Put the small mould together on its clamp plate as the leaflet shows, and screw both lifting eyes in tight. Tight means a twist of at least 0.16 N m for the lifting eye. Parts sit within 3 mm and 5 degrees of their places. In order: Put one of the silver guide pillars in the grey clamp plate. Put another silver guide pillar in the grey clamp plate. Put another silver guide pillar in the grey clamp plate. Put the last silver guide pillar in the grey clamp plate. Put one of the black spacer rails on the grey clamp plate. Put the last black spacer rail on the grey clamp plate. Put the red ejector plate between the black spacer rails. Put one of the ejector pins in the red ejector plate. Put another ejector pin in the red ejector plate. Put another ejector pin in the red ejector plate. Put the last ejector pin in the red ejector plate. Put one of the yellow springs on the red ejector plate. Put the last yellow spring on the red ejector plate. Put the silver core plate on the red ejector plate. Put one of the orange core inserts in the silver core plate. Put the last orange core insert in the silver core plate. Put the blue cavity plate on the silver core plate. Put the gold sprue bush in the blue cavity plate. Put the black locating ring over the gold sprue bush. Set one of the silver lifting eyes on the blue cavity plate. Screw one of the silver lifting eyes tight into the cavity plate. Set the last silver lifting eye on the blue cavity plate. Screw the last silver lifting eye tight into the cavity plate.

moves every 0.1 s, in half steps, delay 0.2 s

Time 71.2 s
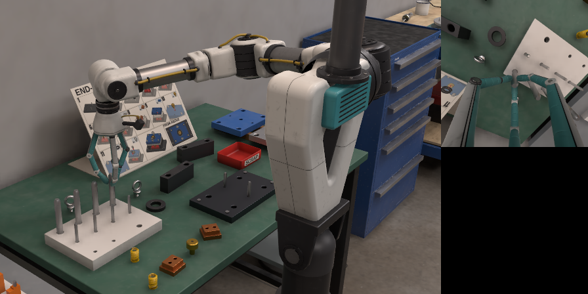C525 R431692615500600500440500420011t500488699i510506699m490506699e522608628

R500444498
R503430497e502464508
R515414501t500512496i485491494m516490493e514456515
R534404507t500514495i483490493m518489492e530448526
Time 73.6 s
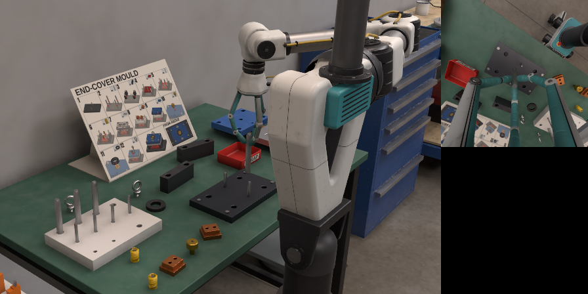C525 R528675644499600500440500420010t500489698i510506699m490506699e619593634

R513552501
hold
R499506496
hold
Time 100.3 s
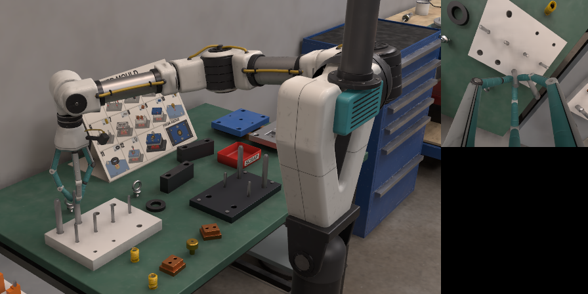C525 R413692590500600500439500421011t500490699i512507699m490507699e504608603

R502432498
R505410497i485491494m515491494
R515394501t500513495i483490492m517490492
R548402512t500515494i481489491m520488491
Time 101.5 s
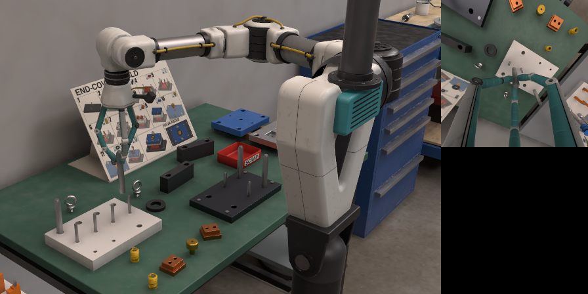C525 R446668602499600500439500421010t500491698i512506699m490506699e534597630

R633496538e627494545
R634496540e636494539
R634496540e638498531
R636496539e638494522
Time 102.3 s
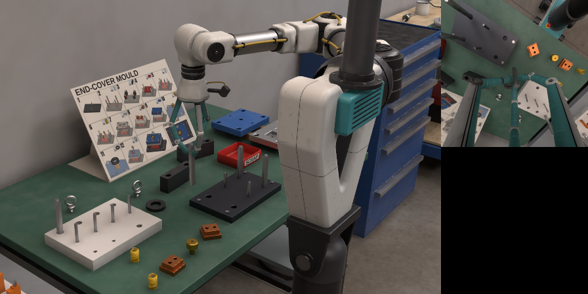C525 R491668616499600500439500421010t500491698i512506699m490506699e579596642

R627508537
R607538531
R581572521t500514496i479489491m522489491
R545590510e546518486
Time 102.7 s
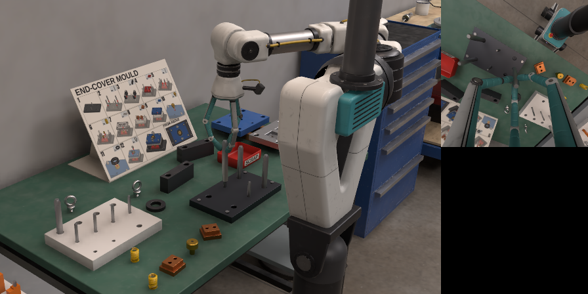C525 R512670623499600500439499421010t500491698i512506699m490506699e602596639

R519586502e523518493
R506556499e505510497
R501528496
hold
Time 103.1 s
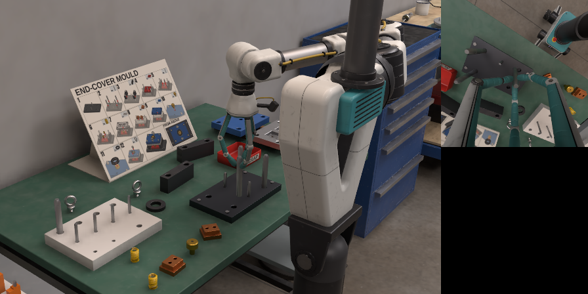C525 R518684624500600500439500421010t500491699i512506699m490507699e607599637

hold
hold
hold
R493496489i478490490m522489490
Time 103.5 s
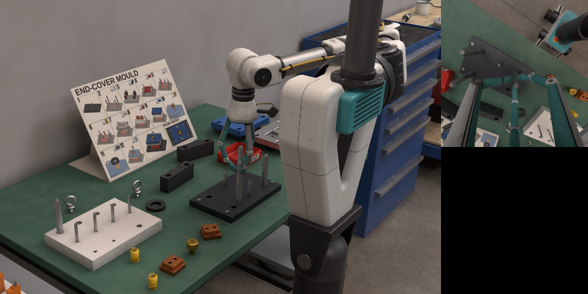C525 R518685624500600500439500421010t500491699i512506699m490507699e607599637

R485496481
R480500474
R480502476
R486502483
hold
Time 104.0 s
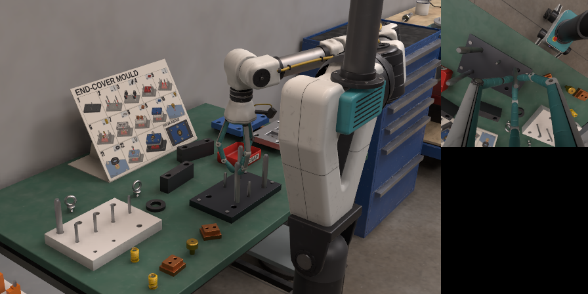C525 R515685622500600500439500421010t500491699i512507699m490507699e604600638

R499498494
hold
hold
R500498498
R500502498
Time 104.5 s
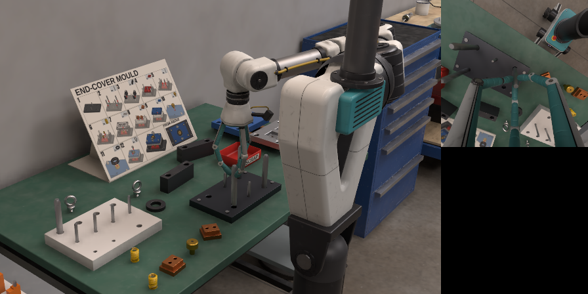C525 R514686621500600500439500421010t500491699i512507699m490507699e603600638

R500506498
R501508496
R501510496
R501510496
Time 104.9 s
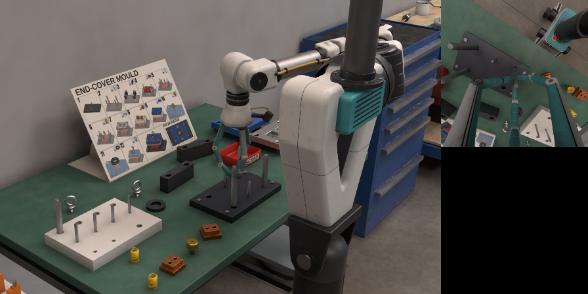C525 R514687621500600500439500421010t500491699i512507699m490507699e602601638

R500510498
R500508498
R500508498
R501508496
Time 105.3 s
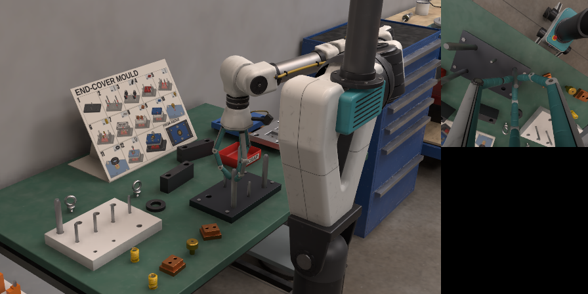C525 R514690621500600500439500421010t500491699i512507699m490507699e602601638

R501510496
R501510496
R499508496
Rt500513495i478490490m523490490
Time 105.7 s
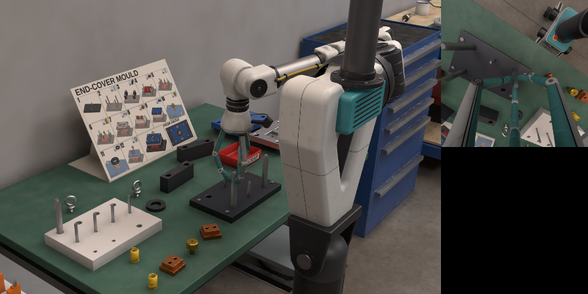C525 R514692621500600500439500421010t500491699i512507699m490507699e602602638

hold
R502496498
hold
hold
hold
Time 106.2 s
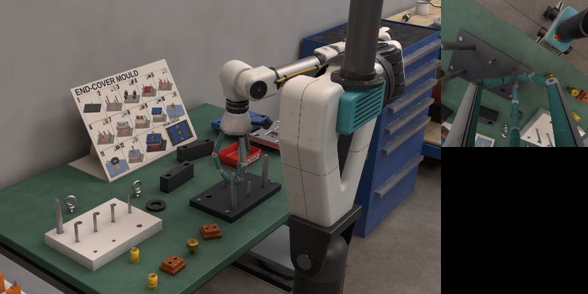C525 R514692621500600500439500421010t500492699i512507699m490508699e602602638

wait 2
R499498496t500508497i485494494m515493494
Rt500502499i496499499m504498499
Rt500499500i501500500m499500500
Rt500499500i501500500m499501500
Rt500498500i501501500m499501500
Rt500498500i502501500m498501500
Rt500491500i506504500m495503500
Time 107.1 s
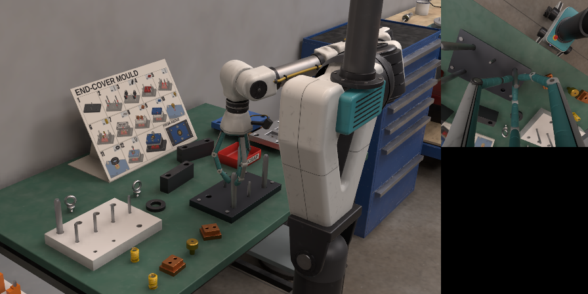C525 R514692621500600500439500421015t500489699i514508699m488509700e602602638

Rt500489500i508505500m492503500
Ri505503500
Rt500496500i501500500
hold
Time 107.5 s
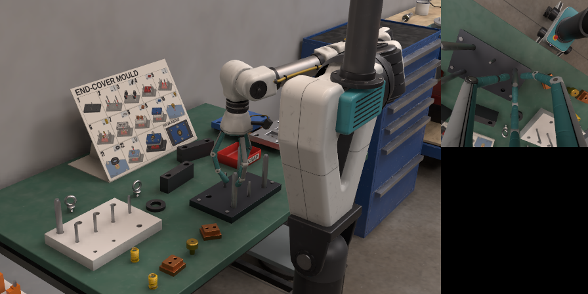C525 R514692621500600500439500421033t500478699i521512699m481512700e602602638

hold
R502472498
R495446495t500499500i501501500m499500499
R470424486
R441424474m499500500
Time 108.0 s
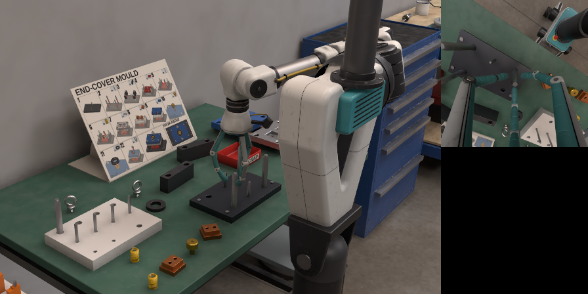C525 R514689621500600500439500421034t500477699i520512699m480512700e602601638

R407444461
R385470454
R374486450e369508509
R372494449e367508501
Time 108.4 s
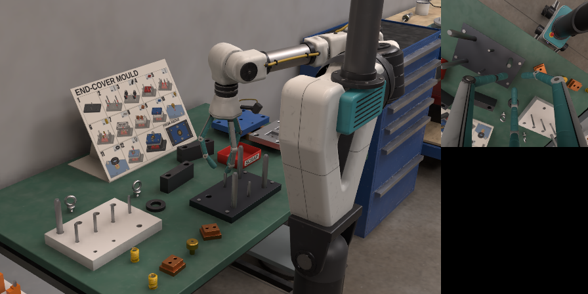C525 R501679616500600500439500421036t500476699i521512699m479512699e589601641

R373496446e367504493
R373498446
R372498449
R372498449
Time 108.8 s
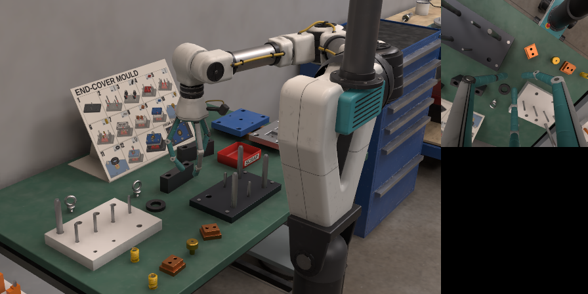C525 R480679608501600500439500421036t500476699i521512699m479512699e565602640

R372496449
R371496447
R371498447
R374498448
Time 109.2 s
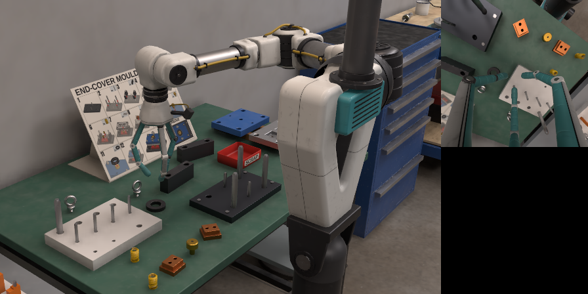C525 R459679600501600500439500421036t500476699i521512699m479512699e543603634

R374498448e387496433
R374496448
R371496447
R371498447
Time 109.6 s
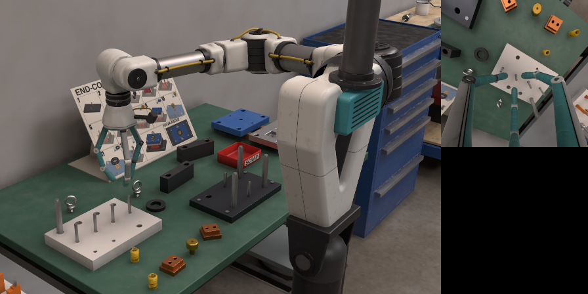C525 R437679591501600500439500421036t500476699i521512699m479512699e523603622

R374498448
R378498449
R391498455
R412498462503500503500
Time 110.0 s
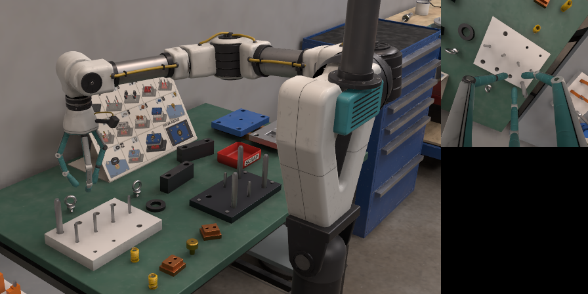C525 R416679583501600499439500421036t500476699i521512699m479512699e505603605

R445498475
R473496488
hold
hold
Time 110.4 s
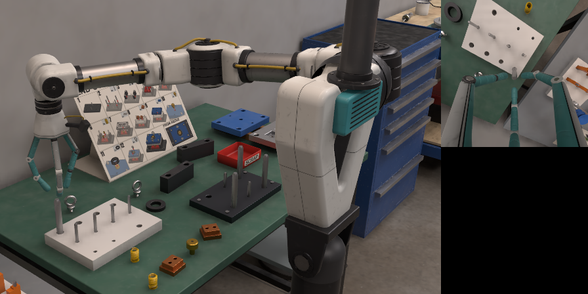C525 R404679578501600500439500421036t500476699i521512699m479512699e496602591

R502498498
hold
R502508498
R502524498
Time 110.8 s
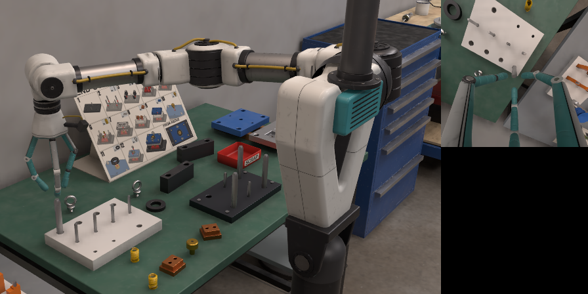C525 R404679579500600500439500421036t500476699i521512699m479512699e496602591

R502540498
R502552498e497522486
R502554498500500500500
R502550498
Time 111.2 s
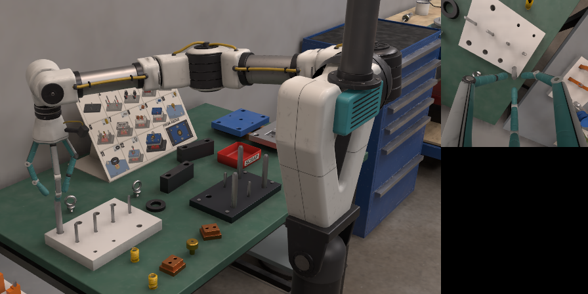C525 R404684579500600500439500421036t500476699i521512699m479512699e496605590

R501540496
R502522498
hold
hold
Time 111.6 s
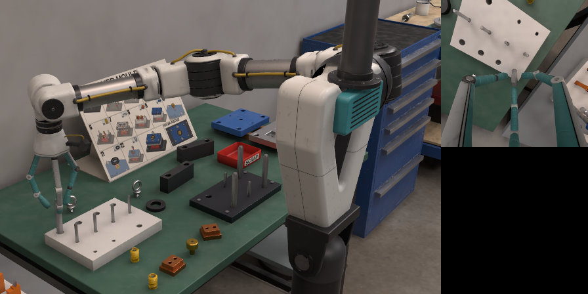C525 R404692579500600500439500421036t500476699i521512699m479512699e495608589

Rt500504500i496498500m504498500
hold
Rt500504500m504498500
Rt500504500i497498500m504498500
Rt500504500i497498500m504498500
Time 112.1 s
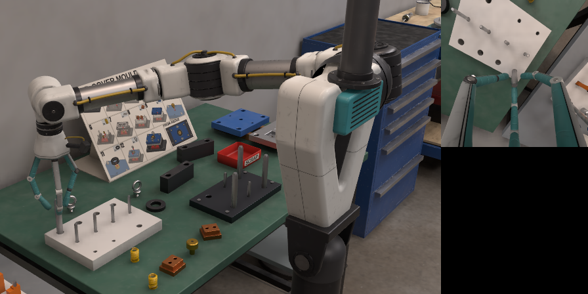C525 R404692579500600500439500421028t500480699i518511699m482510699e496608589

Rt500504500i497498500m504498500
Rt500504500i497498500m504497500
Rt500504500i497498500m504497500
Rt500504500i497498500m504497500
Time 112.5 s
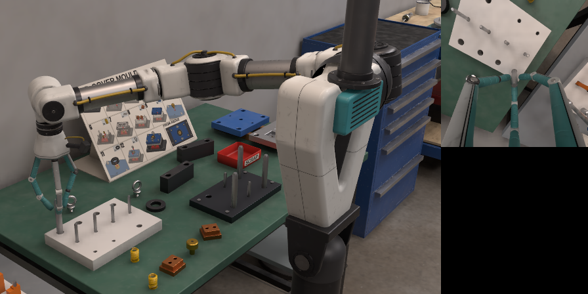C525 R404692579500600500439500421019t500485699i515508699m487508699e496608589

Rt500504500i497498500m505497500
Rt500501500i499500500m502499499
Rt500506498i492495497m509495496
Rt500512495i484491493m516490492
Rt500516493i479488491m521488490
R501498496t500513495i483490493m517490493
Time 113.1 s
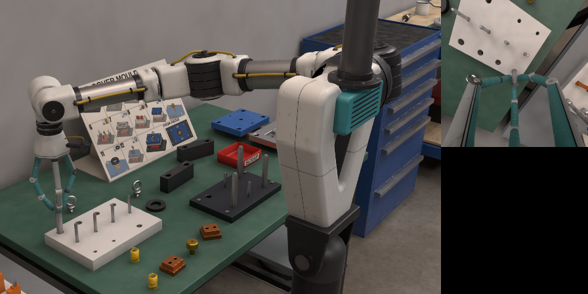C525 R404692579500600500439500421012t500488699i512507699m490506699e496608589

Rt500510497i487492495m513492495
R501494496t500509497
R502480498
R502462498m514491494
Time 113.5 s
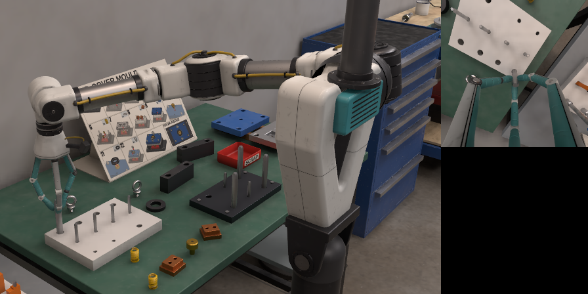C525 R404692579500600500439500421011t500489699i511507699m491506699e496608589

R502444498
R503428497
R506408501t500512496i484490493m516491493
R518392506t500513495i482489492m518489492e513444532
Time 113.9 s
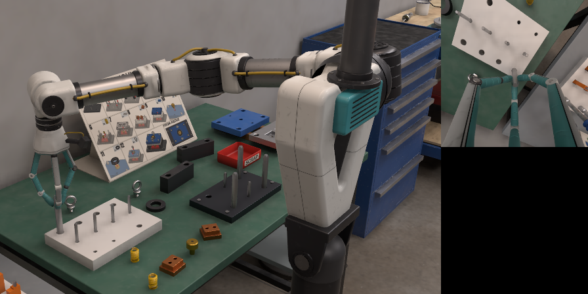C525 R404686579500600500439500421011t500489699i511507699m491505699e496605590

R546402524t500515494i480488491m520488491e537454565
R580430546e563468597
R606462562t500514495e587490614
R619480572e601500615
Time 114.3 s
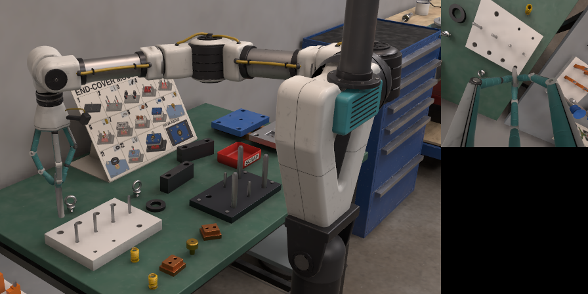C525 R408671581499600501439500421010t500489698i511507699m491505699e501598601

R624492571e606504606
R624496571e612506596
R624496569e609502584
R622496569e615502577
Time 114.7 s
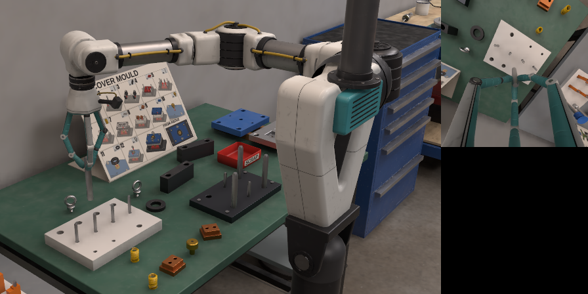C525 R427668593499600501439500421010t500489698i511507699m491505699e519598620

R622496571e620500570
R622498571e625500562
R622498571e625498554
R622496571
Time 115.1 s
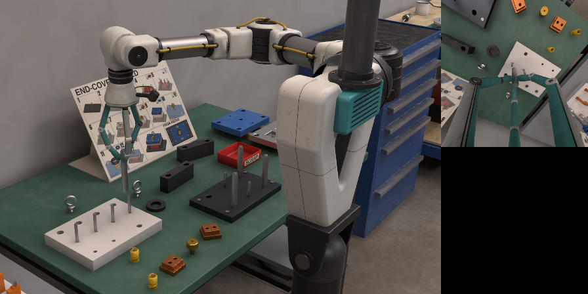C525 R447668606499600500439500421010t500489698i511507699m491506699e539598632

R622496571
R622496571
R622498569
R622498569
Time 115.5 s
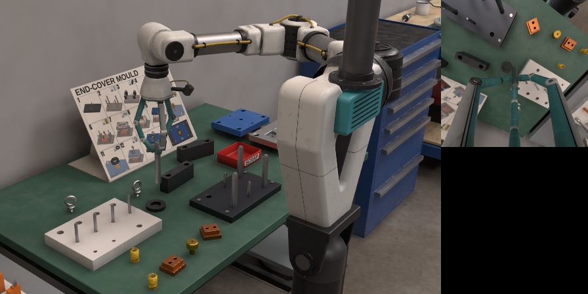C525 R467668618499600500439500421010t500489698i511507699m491506699e560598639

R622498569i481487491e629488508
R620504568
R601536557
R575570543
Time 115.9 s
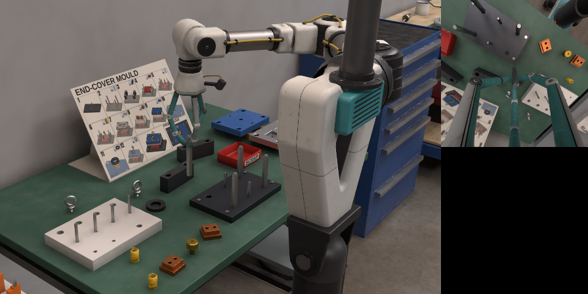C525 R488668631499600500439500421010t500489698i511507699m491506699e582596641

R544590523
R521586510
R506558501
hold
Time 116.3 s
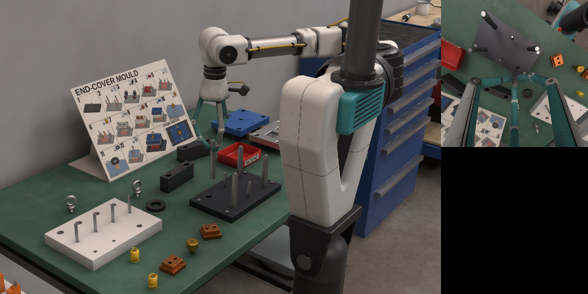C525 R500679638500600500439500421010t500489698i511507699m491506699e591600640

R499506496
hold
hold
hold
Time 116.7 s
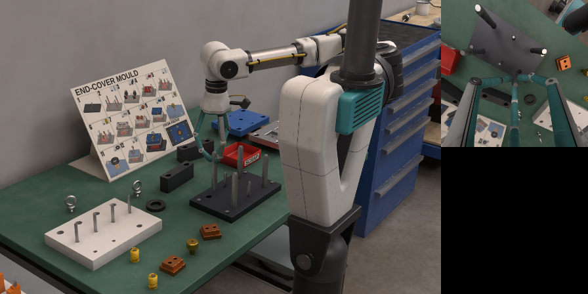C525 R500685638500600500439500421010t500489698i511507699m491506699e591602640

R493496487
R485496477
R477500472
R478502474
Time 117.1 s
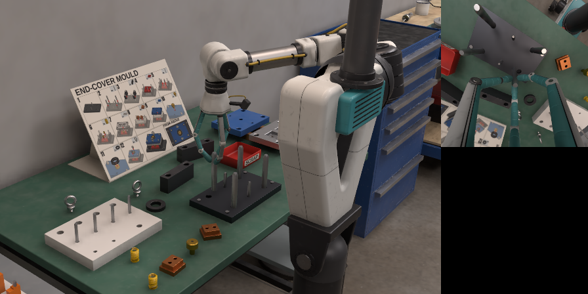C525 R499685637500600500439500421010t500489698i511507699m491506699e590602640

R485502481
hold
hold
hold
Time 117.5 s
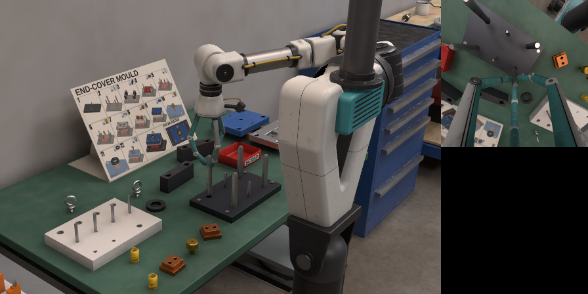C525 R496686634500600500439500421010t500489698i511507699m491506699e587603641

hold
R499498496
R502502498
R502506498
R502508498
R500510498
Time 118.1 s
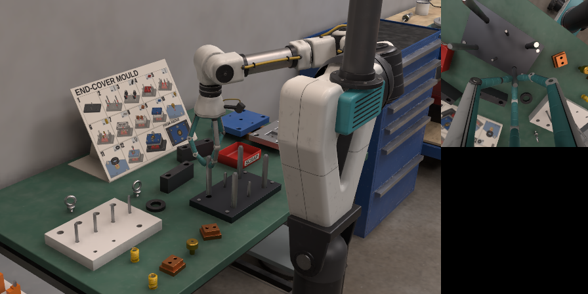C525 R496687634500600500439500421010t500489698i511507699m491506699e587603641

R499510496
R499510496
R501510496
R502510498i480487490m519488491
